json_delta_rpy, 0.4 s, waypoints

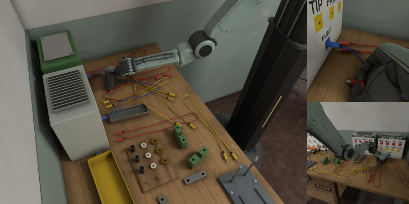R 769 -85 -3, 40 4 -91, 9 -100 0, 0, tips 23 41 128, 25 67 130, 8 52 84, -14 49 75. Base. Camera 647 813 827, -10 -66 -74, -99 15 -1

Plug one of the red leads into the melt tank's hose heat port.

{"arm": {"position": {"x": -0.2, "y": -1.0, "z": 0.9}, "rotation": {"roll": 0.0, "pitch": 0.1, "yaw": -0.1}, "thumb": {"thumb_x": 0.0, "thumb_y": 12.1, "thumb_z": -4.9}, "index": {"index_x": 2.0, "index_y": -11.0, "index_z": -5.0}, "middle": {"middle_x": 0.0, "middle_y": 0.0, "middle_z": -6.6}, "ring": {"ring_x": 0.0, "ring_y": 1.3, "ring_z": -4.7}}}
